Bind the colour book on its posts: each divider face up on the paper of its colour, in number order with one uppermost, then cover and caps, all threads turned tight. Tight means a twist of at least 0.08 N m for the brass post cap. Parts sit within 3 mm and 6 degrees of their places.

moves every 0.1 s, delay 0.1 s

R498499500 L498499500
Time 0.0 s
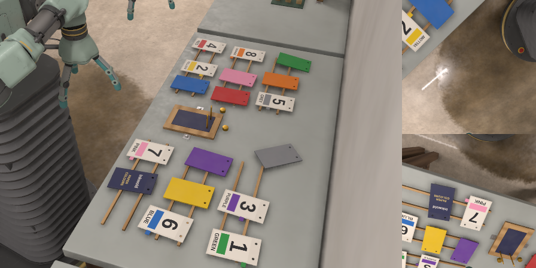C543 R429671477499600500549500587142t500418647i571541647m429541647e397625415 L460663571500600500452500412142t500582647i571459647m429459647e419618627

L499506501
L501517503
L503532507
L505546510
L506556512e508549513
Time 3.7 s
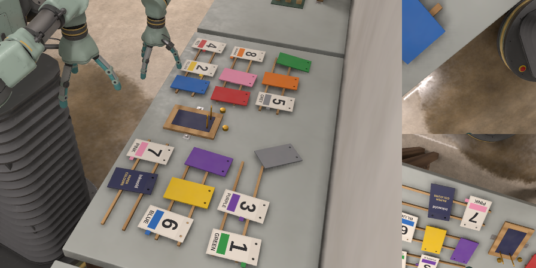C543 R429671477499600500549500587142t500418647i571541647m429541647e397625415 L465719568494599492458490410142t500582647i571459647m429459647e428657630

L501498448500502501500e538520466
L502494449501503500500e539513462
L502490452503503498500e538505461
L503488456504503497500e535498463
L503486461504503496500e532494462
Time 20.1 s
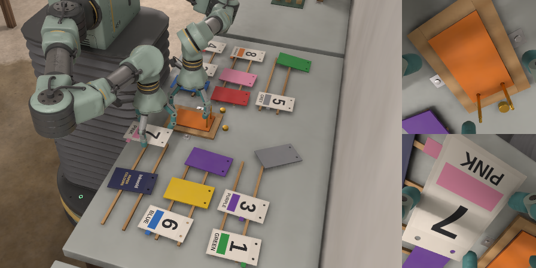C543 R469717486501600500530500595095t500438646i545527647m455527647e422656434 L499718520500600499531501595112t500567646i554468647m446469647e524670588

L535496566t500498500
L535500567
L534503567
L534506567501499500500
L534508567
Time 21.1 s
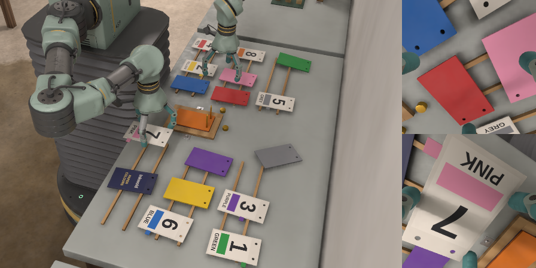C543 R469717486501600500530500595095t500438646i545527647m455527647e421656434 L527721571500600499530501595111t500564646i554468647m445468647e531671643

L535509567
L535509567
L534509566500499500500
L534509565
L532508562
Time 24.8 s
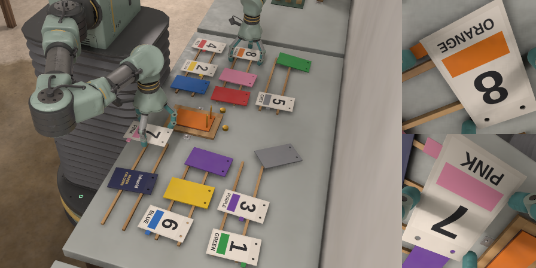C543 R469717486501600500530500595095t500438646i545527647m455527647e422656434 L550736613500600500523500597116t500573646i558466647m450471647e518674675

Lm499501500
hold
Lm499501499
Lt500493502
L499499501
hold
Lm500500501
Lt500498500
Lt500498500
Lm501499500
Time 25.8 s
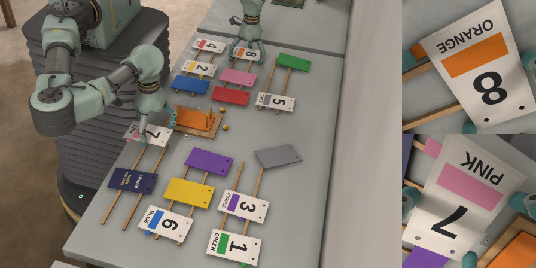C543 R469717486501600500530500595095t500438646i545527647m455527647e422656434 L550736613500600500523500597112t500566648i558466647m449471647e518674676

hold
Lt500498500m502498500
hold
Lm501500500
hold
Lt500498500m500502500
Lm499504500
Li500500499
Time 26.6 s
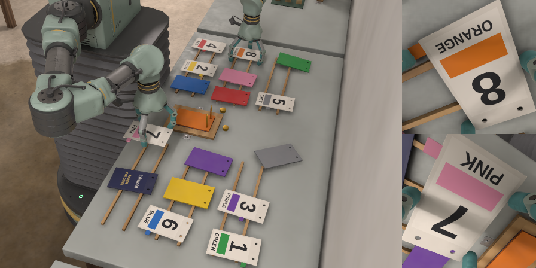C543 R469717486501600500530500595095t500438646i545527647m455527647e422656434 L550736613500600500523500597111t500564648i558466647m450470647e518674676

Lm499504500
hold
hold
hold
L494489491
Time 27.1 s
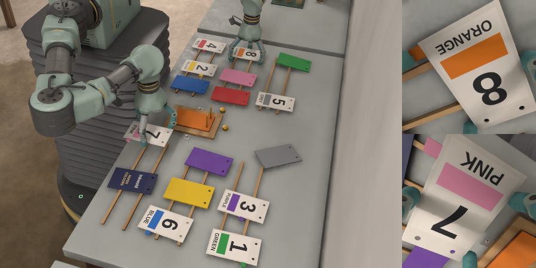C543 R469717486501600500530500595095t500438646i545527647m455527647e422656434 L550736613500600500523500597111t500565648i558466646m449473646e518674676

L489480480
L480475462
L473477449
L467480439
L465482435
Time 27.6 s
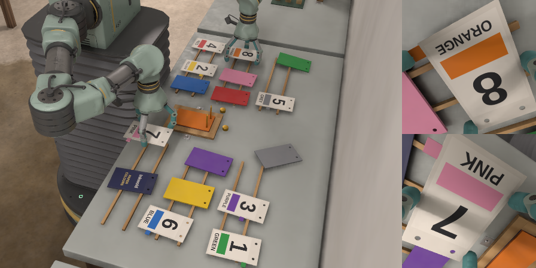C543 R469717486500600500530500595095t500438646i545527647m455527647e422656434 L545730602500600500523500597111t500565648i558466646m449473646e522672670

L465483434
L465483434
L465483435
L464483435
L464483435
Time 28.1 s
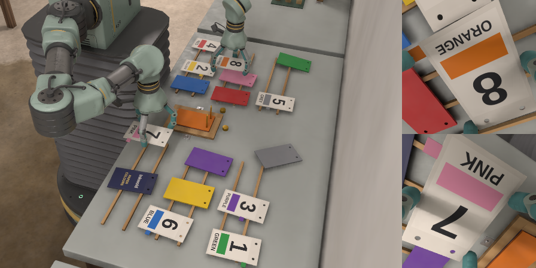C543 R469717486500600500530500595095t500438646i545527647m455527647e422656434 L531724576500600500523500597111t500565648i558466646m449473646e530673648

L464483434
L465483434
L465484434
L465487434
L464491434
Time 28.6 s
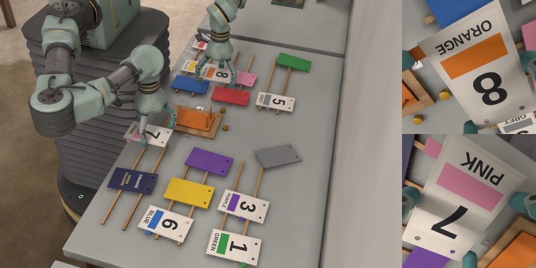C543 R469717486500600500530500595095t500438646i545527647m455527647e422656434 L516717548500600500523500597111t500565648i558466646m449473646e532670615

L464495434
L464497434
L464499435
L466501439
L474506452
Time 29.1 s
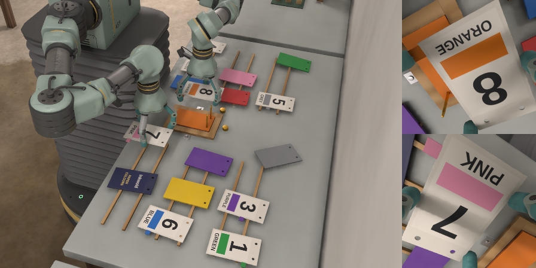C543 R469717486501600500530500595095t500438646i545527647m455527647e422656434 L502717522500600501523499597111t500565648i558466646m449473646e523669587

L482510469
L491509485
hold
hold
hold
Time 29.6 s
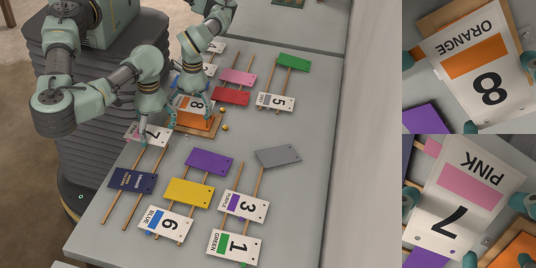C543 R469717486500600500530500595095t500438646i545527647m455527647e422656434 L498720514500600500523500597111t500565648i558466646m449473646e519671580

L499499501
hold
L499500501500501500500
L499501502500502500500
L499502502500503499500
L499502502
L500502501
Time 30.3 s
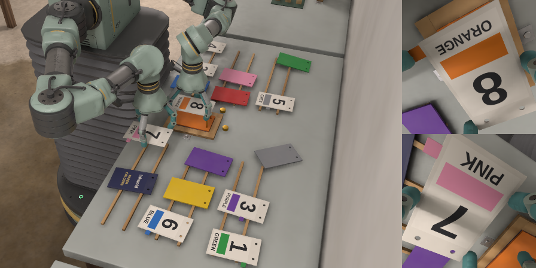C543 R469717486501600500530500595095t500438646i545527647m455527647e422656434 L498720513500600500524500597111t500565648i558466646m449473646e519671580

L500503501500500500500
L500504501
L499506501
L499505501
hold
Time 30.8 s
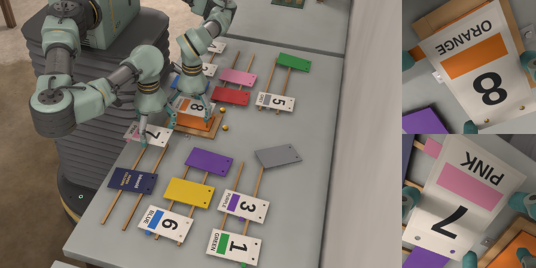C543 R469717486501600500530500595095t500438646i545527647m455527647e422656434 L498722513501600500525500597111t500565648i558466646m449473646e518673580

hold
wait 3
L500499502
hold
hold
hold
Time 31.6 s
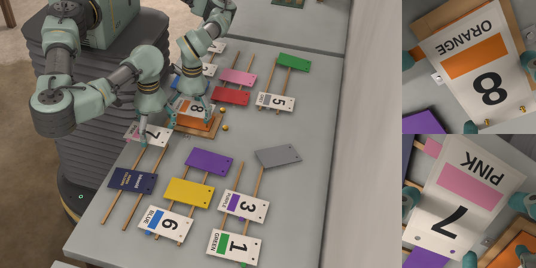C543 R469717486501600500530500595095t500438646i545527647m455527647e422656434 L498723514501600500525500597111t500565648i558466646m449473646e518673580

hold
L499508501
L499517501
L499526501
L499528502
L499523502
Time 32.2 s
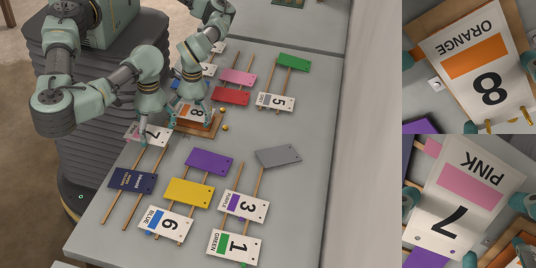C543 R469717486501600500530500595095t500438646i545527647m455527647e422656434 L498729514501600500525500597111t500565648i558466646m449473646e518676580

L499515501
L499507501
hold
hold
hold
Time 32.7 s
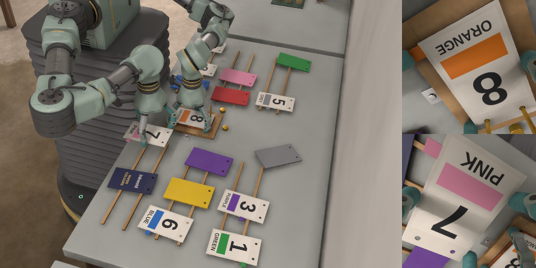C543 R469717486501600500530500595095t500438646i545527647m455527647e422656434 L498734514501600500525500597111t500565648i558466646m449473646e517680581

Li500501501m501498500
L499495501t500499500i500500501m500499500
L499481501t500501500i501500500m499500500
L500466502t500503500i502499499m497500500e504481496
L504452508t500504500i503498499m496499500e510472503
Re500496500 L509449516t500505500i504497500m495498500e514469510
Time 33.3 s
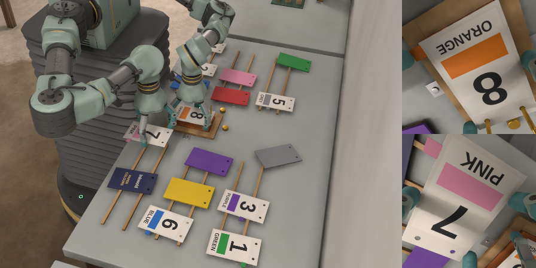C543 R469717486501600500530500595095t500438646i545527647m455527647e422656434 L498726514501600500525500597115t500568648i560465646m447472647e518676581

L519460532500501500500t500510499i509495500m486491500e521475527
L527475546500502500500t500507499i505498501e525484543
L534489557500503500500m492493500e526494555
L537496561500503500500
L537501562500504500500
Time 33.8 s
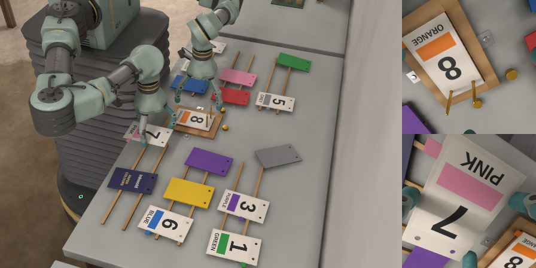C543 R469717486501600500530500596095t500438646i545527647m455527647e422655434 L507716528501600500527500596137t500576647i567461646m434463647e525669592

L537505563
L536509562500503501500
L536513562500503500500
L537516561500503500500
L536517561501504500500
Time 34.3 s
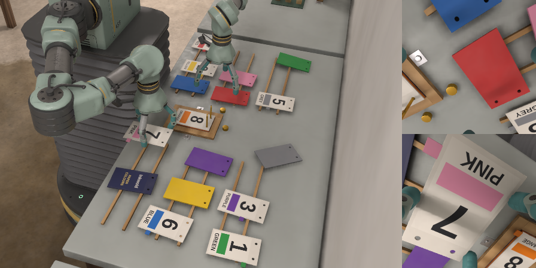C543 R469717486501600500530500595095t500438646i545527647m455527647e422655434 L523720553501600499532501595137t500576647i566462647m434462647e533671623

L536517560
L534516557500503500500
L528514548500502500500
L521510536500502500500
L512506522
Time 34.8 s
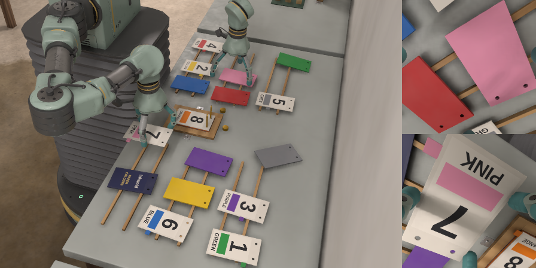C543 R469717486501600500530500595095t500438646i545527647m455527647e422655434 L536727574500600499535500594137t500576647i566462647m434462647e531672644

hold
hold
hold
hold
L499507499t500491500i493504500m507504500
L499516498500499500500t500487500i490506500m510506500
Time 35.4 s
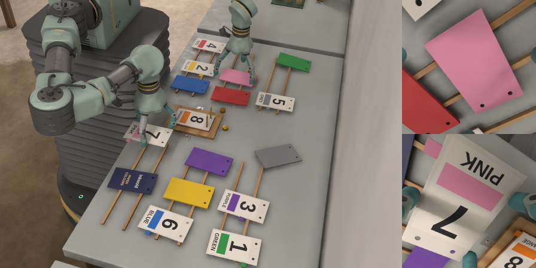C543 R469717486501600500530500595095t500438646i545527647m455527647e422655434 L537728576500600500536500593133t500574647i565462647m435463647e531672646

L499523497i490506500m509505500
L499523499t500494500i491506500m509505500
L499517500t500496500i496502500m503502500
L499510500t500496500i496502500m503502500
Lt500495500i497502500m503502500
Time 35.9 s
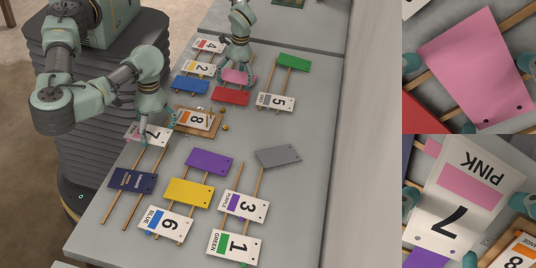C543 R469717486501600500530500595095t500438646i545527647m455527647e422655434 L537735575500600500535500594107t500561647i553469647m446469647e530677645

Lt500500499
Lt500502500i499501500m501500500
L500499501t500498500i494503500m505503500
Lt500496501i493504500m506504500
Lt500493500i492505500m508505500
Lt500492500i493505500m507505500
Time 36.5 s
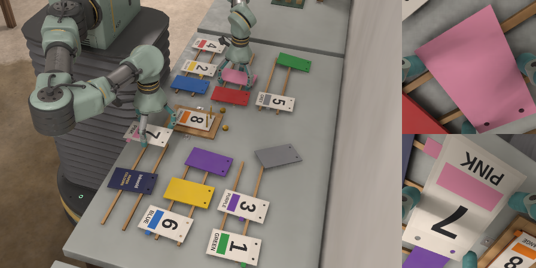C543 R469717486501600500530500595095t500438646i545527647m455527647e422655434 L537736575500600500535500594099t500561647i547472647m452471647e529678645

Li495505500m505504500
Lt500494500i498504500m501503500
Lt500495500i500504500m499503500
L499498501t500496500i501503500m498502500
L498495500t500497500
L495486495i501502500m498501500
L490476486
L480469472t500497500i501501500
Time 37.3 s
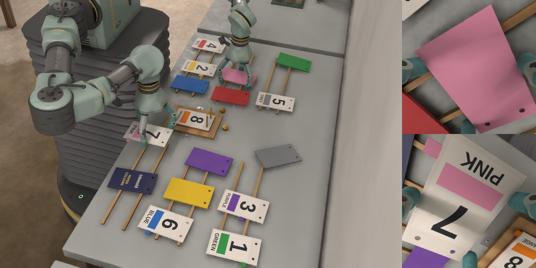C543 R469717486501600500530500595095t500438646i545527647m455527647e422655434 L537734575500600500535500594098t500561646i546472647m452472647e530676644

L472468459500499500500
L466468449i501501500m499501500
L463469445500498500500
L462471444
L462473444500498500500
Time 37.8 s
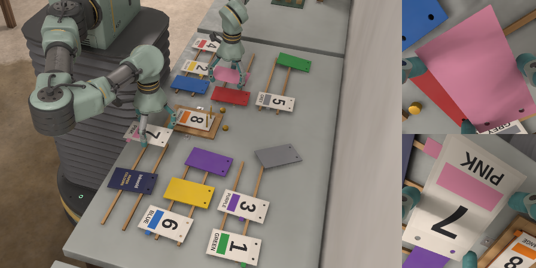C543 R469717486501600500530500595095t500438646i545527647m455527647e422655434 L527724560500600500534500594098t500561646i547472647m452471647e532672630

L461480443
L460486442500498500500
L459493440
L459496440499498500500
L459498440e475506435
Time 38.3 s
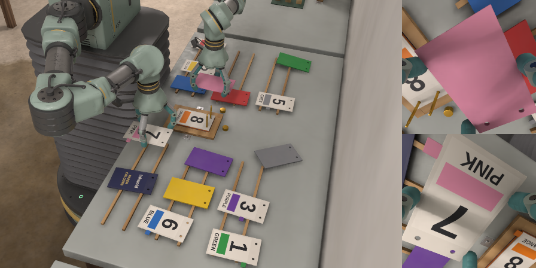C543 R469717486501600500530500595095t500438646i545527647m455527647e422655434 L512717537500600501532499595098t500561646i547472647m452471647e530668604

L461500444
L469505456499499500500
L478509470
L488509484
hold
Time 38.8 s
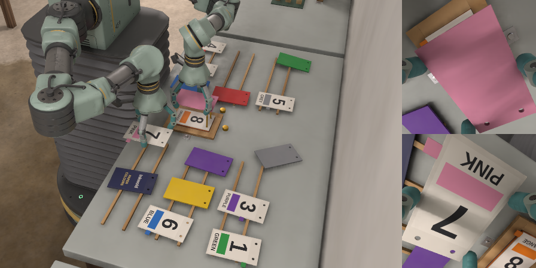C543 R469717486501600500530500595095t500438646i545527647m455527647e422655434 L498718516500600500530500595098t500561646i547472647m452471647e520671581

hold
hold
hold
L499500501
L499502501500499500500
L500504501
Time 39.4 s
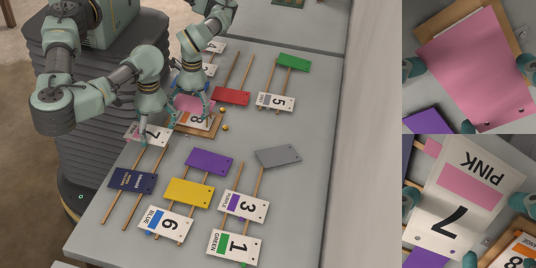C543 R469717486501600500530500595095t500438646i545527647m455527647e422655434 L497720515500600500530500595098t500561646i547472647m452471647e519671581

L500505501
L500507501
L499508501
L499506501
hold
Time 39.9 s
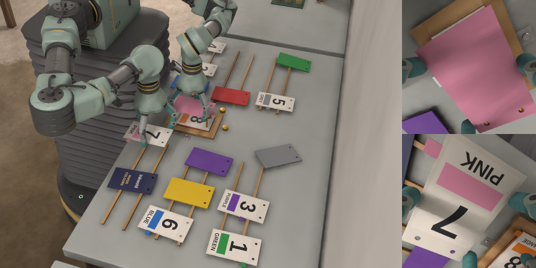C543 R469717486501600500530500595095t500438646i545527647m455527647e422655434 L497722515500600500529500596098t500561646i547472647m452471647e519673581

hold
hold
hold
L499507502
L499515502
L499522502
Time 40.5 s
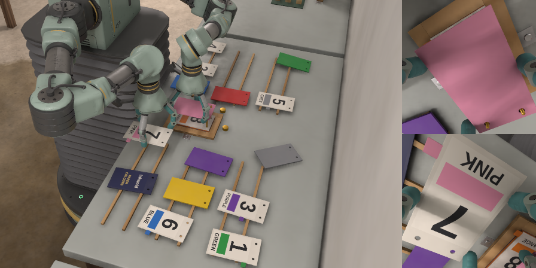C543 R469717486501600500530500595095t500438646i545527647m455527647e422655434 L497723515500600500529500596098t500561646i547472647m452471647e519674581

L500523501
L500518501
L500513501
hold
hold
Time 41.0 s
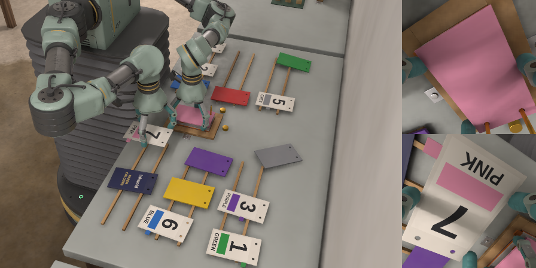C543 R469717486501600500530500595095t500438646i545527647m455527647e422655434 L497732515500600500529500596099t500561646i547472647m452471647e518680582

hold
hold
hold
Lt500499500i500501500m499500500
L499495501t500501500i501500500m499500500
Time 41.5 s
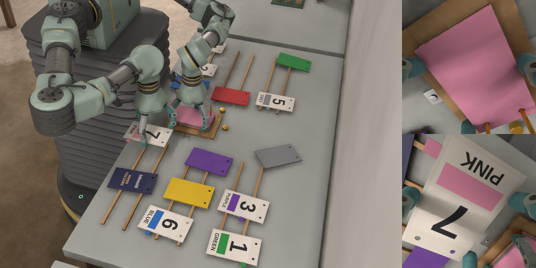C543 R469717486501600500530500595095t500438646i545527647m455527647e422655434 L497732515500600500529500596099t500561646i547472647m452471647e517680582

L499482501t500502500i502499500m498499500
L499467503t500503500i503498500m497499500
L498455510t500504500i504498500m496498500
R501498503 L497453521t500508500i510495500m491495500
R511499510 L496465539t500513500i516491500m485492500
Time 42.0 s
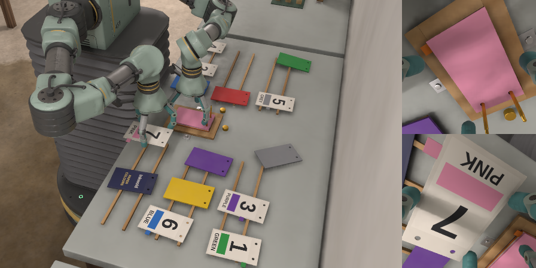C543 R469717486501600500530500595095t500438646i545527647m455527647e422655434 L497721517500600500529500596110t500567646i552469647m447469647e520673583

R524500520 L495480554i514493500
R534501536 L494496564
R539501550 L494507568t500501500
R534497561501500500500 L493514568501501500500
R527494567 L492519567
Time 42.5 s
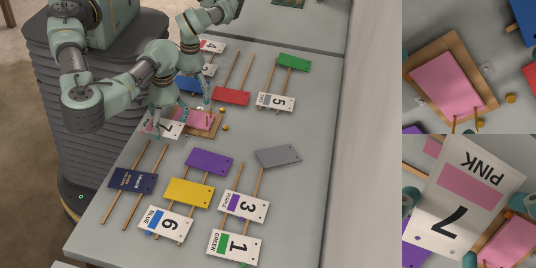C543 R479718497500600500530500595095t500438646i545527647m455527647e437656438 L496718537500600499529501596137t500577646i566462647m434462647e526672596

R523493571 L492520566
R521496570e572505547 L492520563
R518503558 L494517553
R513509543501500500500 L495513540
R507509524 L497507524
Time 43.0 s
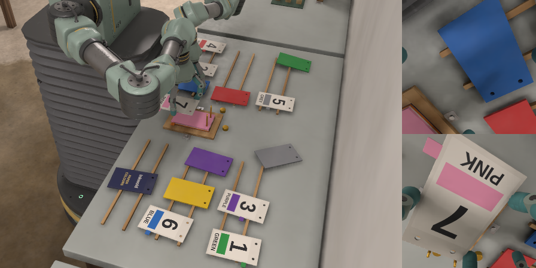C543 R489717522500600500530500595095t500438646i545527647m455527647e466659453 L493726561500600500530500595137t500577646i566462647m434462647e530680617

R502506511
hold
hold
hold
hold
R513500497 L501508498t500489501i494504500m506504500
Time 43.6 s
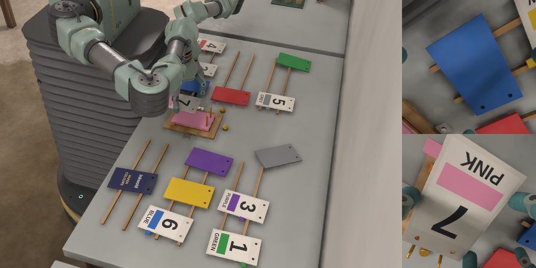C543 R490719526500600501530499595095t500438646i545527647m455527647e472661458 L493727565500600500530500595137t500577646i566462647m434462647e530681622

R525501493 L502517495t500486501i490506500m509506500
R533501491 L502524495t500488500i491505500m509505500
R531501491 L501523497i491505499m509505499
R521500494 L500517499t500497499i497502499m508504499
R511500497 L499510500t500497500i496502500m503502500
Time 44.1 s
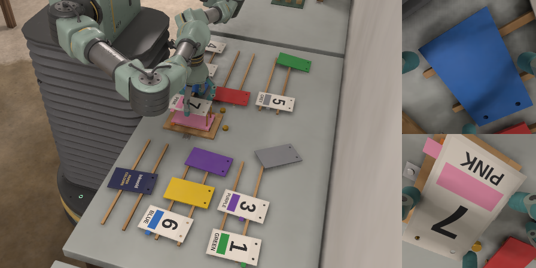C543 R499720523500600502530499595095t500438646i545527647m455527647e472661458 L494734563500600500530500595108t500562647i554469647m446469647e529685622

R504501500 Lt500499500m501501500
R500503501 Lt500501501i492505501m506504501
R499505501 Lt500499501i490506500m509505500
R499506500 L499499501t500497501i490506500m510506500
R499505500 Lt500493500i492505500m508505500
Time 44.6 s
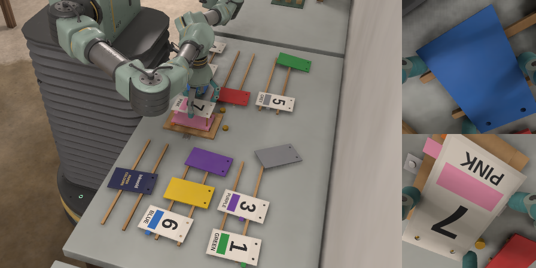C543 R501722523500600502530498595095t500438646i545527647m455527647e472661458 L494736563500600500530500595097t500562647i546473647m454473647e528687623

Li496504500m505504500
Lt500494500i499503500m501503500
Lt500495500i501503500m499503500
Lt500496500
Li501502500m499502500
Lt500497500
Lm499501500
R499503501 L499494501i501501500
R499512501 L499485501t500497500
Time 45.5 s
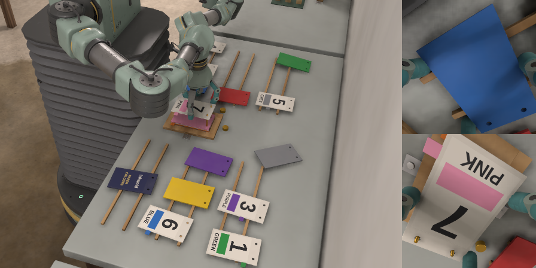C543 R501723522500600501530498595095t500438646i545527647m455527647e472662458 L494736563500600500530500595094t500562647i544473647m456473647e528687623

R499520501 L500471500
R499526501 L500457500
R499524501 L499451500
R499518500 L499454501
R499510500 L499465501
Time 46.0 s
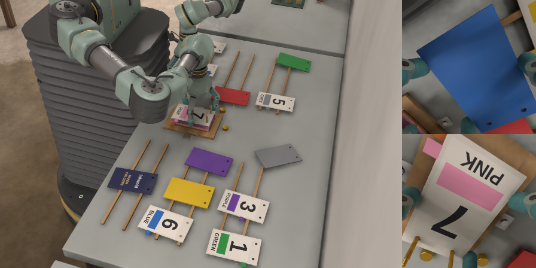C543 R501731523500600501530499595095t500438646i545527647m455527647e471667458 L494724563500600500530500595095t500562646i544473647m456473647e530680621

L499479501
hold
hold
R499499501
hold
hold
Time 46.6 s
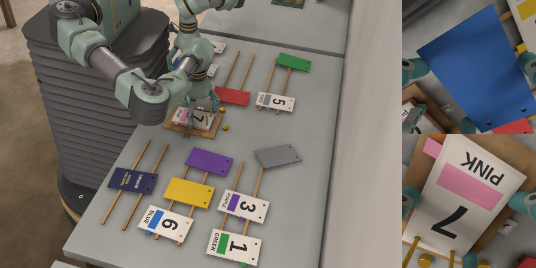C543 R501733522500600501530499595095t500438646i545527647m455527647e471669458 L494717563500600500530500595095t500562646i544473647m456473647e532674619

hold
R499498501t500501500i500499500m500499500
R499495501t500499500i500500501m500500501
R499482501t500499500i501501500m499501500
R499467499t500497500i503502500m497502500 L499498499
R498454490t500496500i504502500m496502500 L500498489
R496451478499500500500t500494500i509505500m491505500 L501498476
R494462459t500490500i516508500m484508500 L502498460
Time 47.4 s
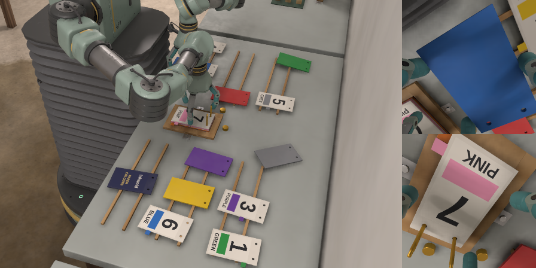C543 R501726522500600501530499595101t500434646i547529647m453529647e471664458 L494717563500600500530500595095t500562646i544473647m456473647e532674619

R491478443i517508499m483508499 L503498447
R489491431500501500500t500493500 L504497439
R488498426500502500500t500497500e441489463 L504497435
R488501425t500499500 L504498435
R488504426499502500500t500501500 L504498436499499499500
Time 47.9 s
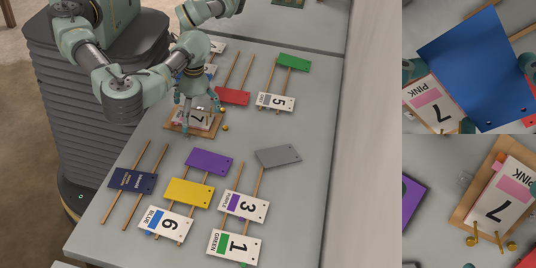C543 R498717501500600501530499595136t500423646i565538647m435538647e455656445 L495716543500600501530499595095t500562646i544473647m456473647e529672602

R489506427 L504499438
R489508427 L504500441
R489510427499501500500 L503505453499500500500
R488511426499502500500 L502509468
R488511427 L501508483
